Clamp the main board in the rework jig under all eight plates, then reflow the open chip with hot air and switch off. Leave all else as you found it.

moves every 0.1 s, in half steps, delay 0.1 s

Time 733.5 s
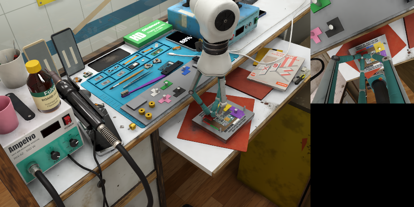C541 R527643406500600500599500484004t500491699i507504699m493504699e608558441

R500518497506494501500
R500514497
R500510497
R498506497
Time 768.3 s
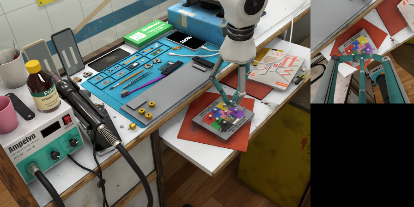C541 R541637406500600502593501464004t500490698i506503699m493504699e620557444

hold
hold
hold
hold
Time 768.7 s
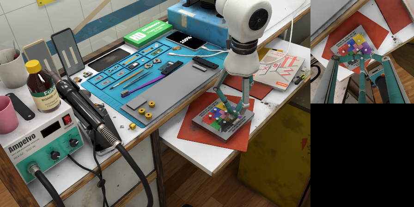C541 R543643405500600502593500465004t500490698i506503699m493504699e621560445

R503508500
R504518499501500502500
R504522499
R502518499
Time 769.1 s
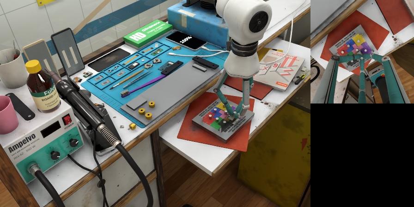C541 R544645405500600502593500465004t500490698i506503699m493504699e621561445

R500512500501500502500
Rt500508498i489493495m511492495
R500502497
hold
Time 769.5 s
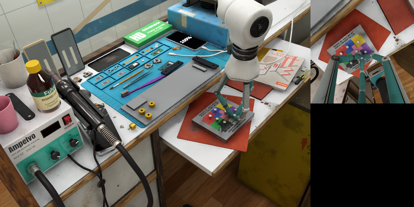C541 R544648406499600502593501464004t500490699i506503699m492504699e621563446

hold
hold
Rt500506498i492495497m508494497
Rt500502499i497498499m503498499
Rt500499500i501500500m499500500
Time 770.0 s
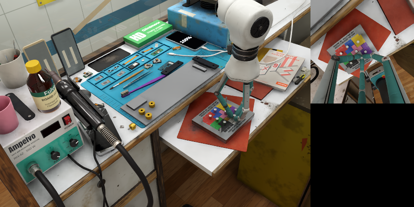C541 R544648405499600502593501464005t500490699i506503699m492504699e621563446

Rt500499500i501501500m499501500
Rt500498500i501501500m498501500
Rt500498500i502501500m498501500
Rt500496500i505503500m495503500
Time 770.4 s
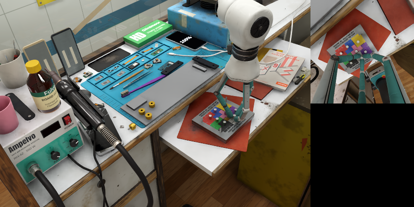C541 R544648405499600502593501465009t500488699i508504700m491505699e621563446

Ri506503500m496503500
Ri504503500
hold
R500496497
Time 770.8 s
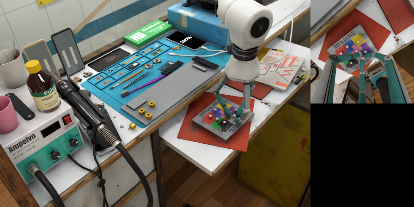C541 R544648405499600502593501465019t500484699i514507700m487507699e621563446

R500482497
R500466497
R499466498
hold
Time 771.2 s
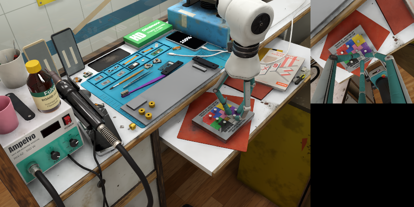C541 R544645405499600502594502465019t500484699i514508700m486508699e622562446

hold
hold
hold
R500498497t500494501i497498501m503499501
Rt500492502
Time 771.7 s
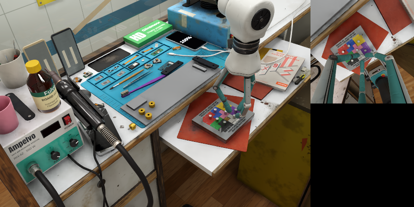C541 R544643405499600502593501465019t500484699i514508700m486508699e622561446

Rt500492502
Rt500492501i496498499m503498500
Rt500492501i495497499m504498500
Rt500492501m504497499
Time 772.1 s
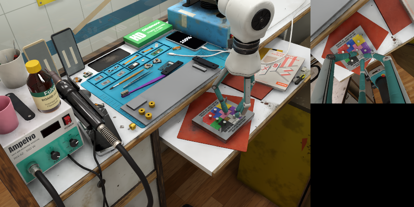C541 R544643405499600502593501465021t500472701i509505700m490506700e622561446

Rt500492501i497498500m503498500
Rt500492501m502499500
Rt500492501
Rt500492501
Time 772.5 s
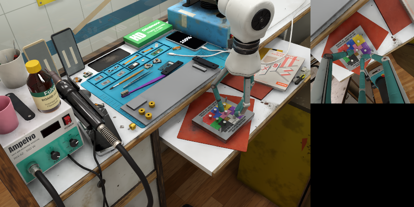C541 R544643405499600502593501465023t500461703i506503700m494504700e622561446

Rt500492501
Rt500492501
Rt500492500
Rt500492500
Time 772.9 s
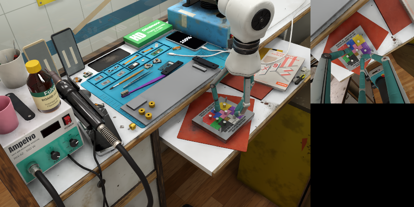C541 R544643405499600502593501465030t500450704i506503700m494504700e622561446

R500480497t500490500
R500448497500502500500t500490500e511480495
R498418514500510500500t500490499e516470491
R492400540499524498500t500490499e520468491
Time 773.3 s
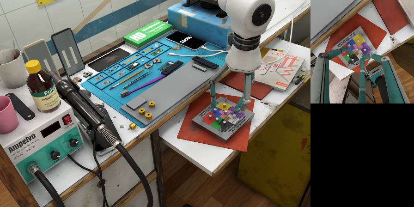C541 R544639406499600502593502464039t500437704i506503700m494504700e623560445

R485414582498536497500t500490499e519480496
R479444618495542496500t500490499e517498503
R476474639495544496500t500490498
R476492645498542497500t500490498
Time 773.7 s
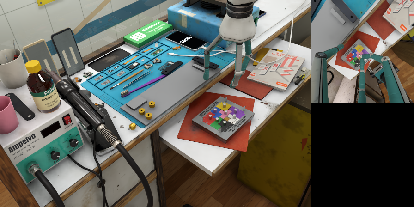C541 R541626420501600500584499446048t500423702i506503700m494504700e626555444

R478502631499536498500t500490498
R482506606499530498500t500490498
R489508574500522500500t500491498
R493508542502512499500t500493498
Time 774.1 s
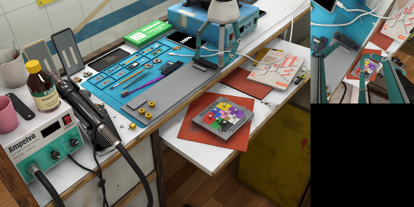C541 R538627441502600497572496430057t500410700i506503700m494504700e626558445

Rt500494499
R498498501t500495499
Rt500495499
Rt500495498
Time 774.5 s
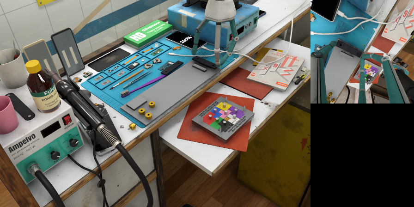C541 R537628445502600498569497428062t500401698i506503700m494504700e625560446

Rt500495499
Rt500496499
R499496496t500496499
Rt500497499
hold
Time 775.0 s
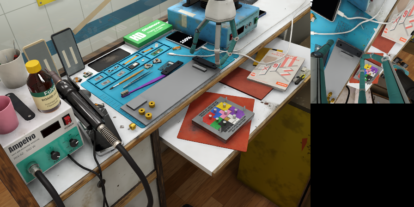C541 R537628445502600498569497428067t500394696i506503700m494504700e625559446

hold
R501506494
R501516494502498499500
R501522494
R500520497
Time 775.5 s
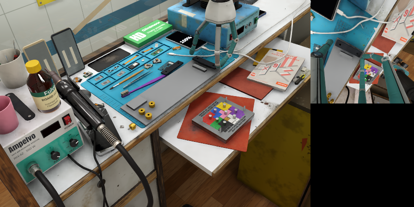C541 R537629444503600498569497428068t500393695i506503700m494504700e625560446

R499512498
R500506500
R498502501
hold
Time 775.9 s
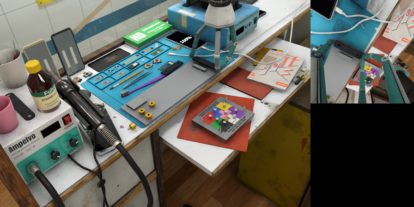C541 R537632444503600498570497428068t500393695i506503700m494504700e625561446

hold
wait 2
Rt500506502
hold
Rt500505502
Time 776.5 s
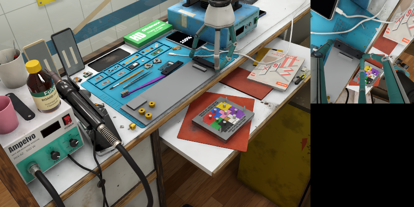C541 R537632445503600498570497428067t500394696i506503700m494504700e624561446

Rt500505501
hold
Ri499500499
Rt500506502m501499499
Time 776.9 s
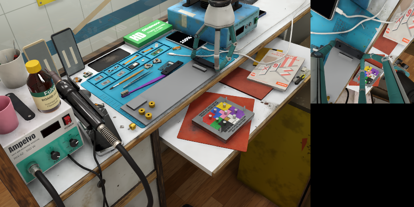C541 R537632445503600498570497428063t500400697i506504700m494504700e624561446

Rt500508502i499498498m501498498
Rt500510503i499497498m502496498
Rt500511503i498495498m502495498
Rt500512504i498493500m502493499
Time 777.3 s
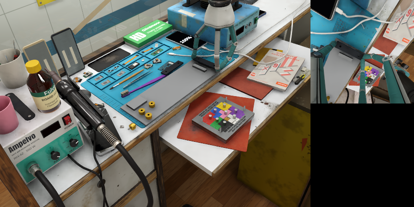C541 R537632445503600498570497428062t500403698i506505699m494505699e624561446

hold
hold
hold
R500474486
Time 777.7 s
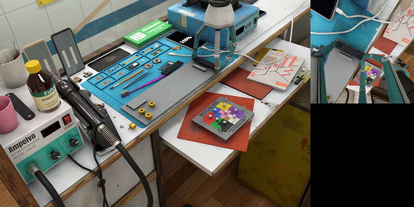C541 R537632445503600499570497428062t500404698i506505700m494505700e624561446

R498452470e497476490
R495448430
R493460394
R493480365
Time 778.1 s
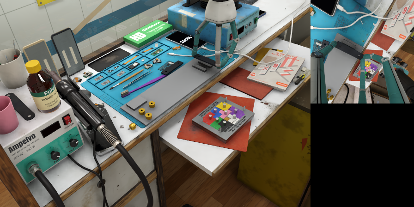C541 R536626438503600499570497428062t500404698i506505700m494505700e624558445

R492490354
R493496348
R493498348498500501500
R493506348e452480478
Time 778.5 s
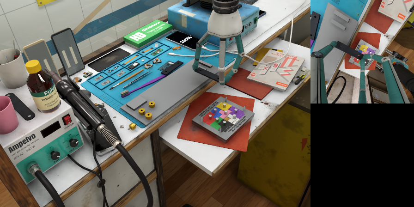C541 R535624415503600499570497428062t500404698i506505700m494505700e619553442

R493516355e447480474
R495546386497500500500
R496574422
R498590460
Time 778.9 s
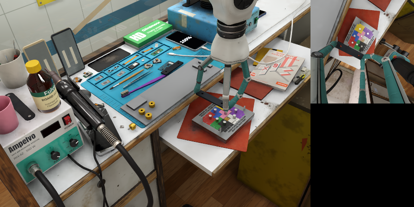C541 R534629393503600499570497428062t500404698i506505700m494505700e610550437

R500582483
R503554493
hold
hold
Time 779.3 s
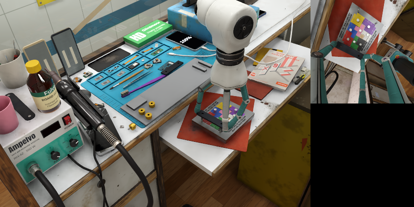C541 R534642389503600497570496428062t500404698i506505700m494505700e606555438

hold
hold
R498504497504500499500
R495508496508500497500
R495510496
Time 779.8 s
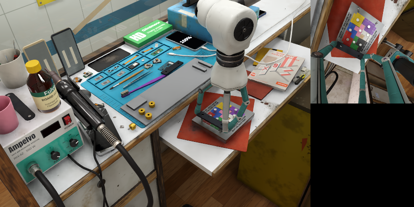C541 R534642389503600498570497428062t500404698i506505700m494505700e605556439

R498508497
R500506497
R500506497
hold
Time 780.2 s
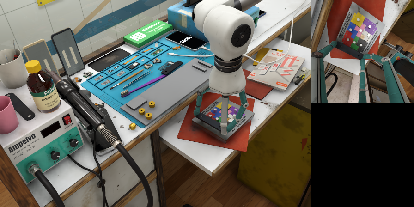C541 R533644389504600501570498428062t500404698i506505700m494505700e603555437

hold
hold
hold
R500504497
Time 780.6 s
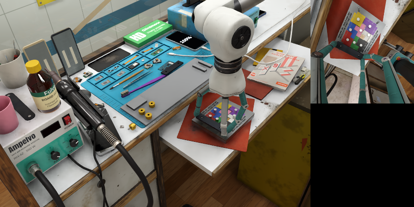C541 R533645389504600501570498428062t500404698i506505700m494505700e603556438

R500508497501500502500
R500512497
R500512497
R500510497501502502500
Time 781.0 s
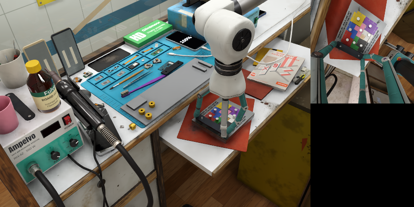C541 R533646389503600501570498428062t500404698i506505700m494505700e603556438

R500506497
R500502497501500502500
Rt500505501m501498500
Rm501496499
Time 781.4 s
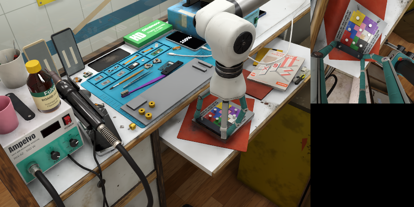C541 R533648389503600501569499428062t500404698i506505700m494505700e603557438

Rt500507502m501495499
Rt500510503i499495499m501494499
Rt500512504i499496499m502493498
Rt500493498m502492498
Rt500490496m502491497
Rt500488495i499497499m503491497
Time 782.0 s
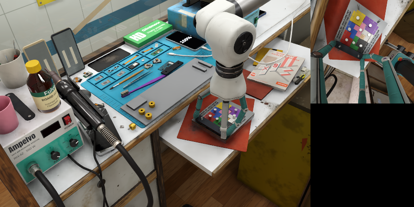C541 R533648389503600501569499428063t500399697i506503700m494503699e603557438

Rt500491497m503493498
Rt500496499m503495498
Rt500497499m503496499
Rm503498500
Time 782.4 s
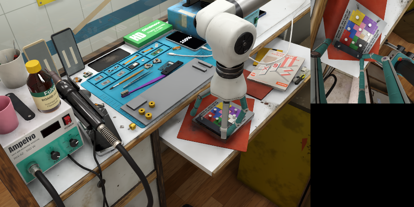C541 R533648389503600501570499428070t500389693i506502699m494502699e603557438

Rm503499500
Rm503500500
Rm502500500
Ri499498499m501501499
hold
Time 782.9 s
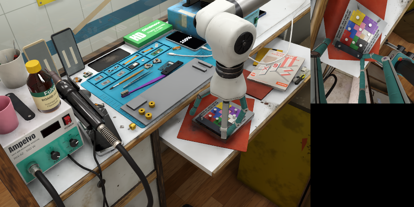C541 R533648389503600501569499428071t500387692i506503700m495503700e603557438

Ri499498499m500500499
hold
Rm499498500
R500494497m499497500
R500486497m500496501
